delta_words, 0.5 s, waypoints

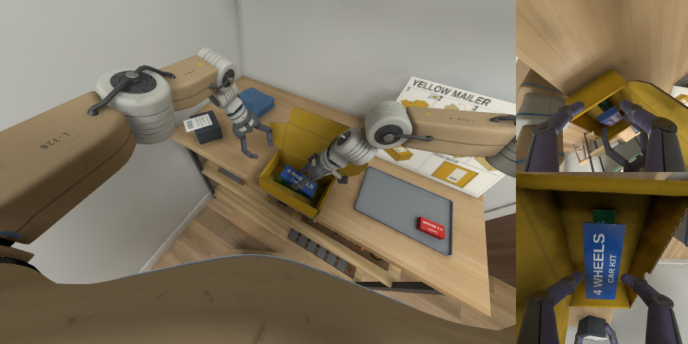R 145 516 307, -32 92 21, -54 0 -84, 57, tips 0 -37 146, 0 37 146. L 16 483 403, 48 87 -13, 78 -35 52, 53, tips 0 35 146, 0 -34 147. Base. Head 5 57. Camera 601, 0 84 54, 100 0 0

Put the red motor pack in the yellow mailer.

R right 133 up 31 near 88 tipaway 0 open 14t500492500i500506500 L right 1 tipaway 0 open 1t500500500i500500499 B500500500
